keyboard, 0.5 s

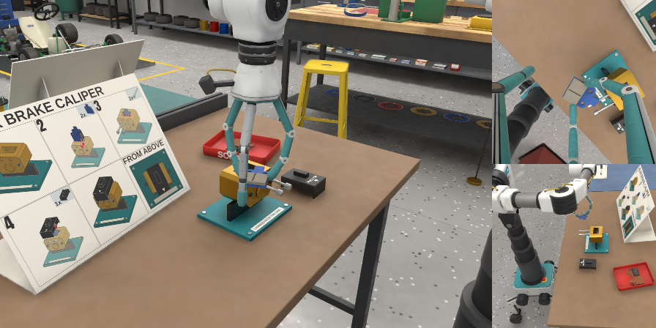R 22 361 688, 1 100 0, 24 0 97, 86, tips 0 -87 200, 29 13 200, -27 13 200. Base. Camera 527, 1 44 90, 100 -2 0

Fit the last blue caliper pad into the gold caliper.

> d3 r16 w45 i10 e41 l6 x15
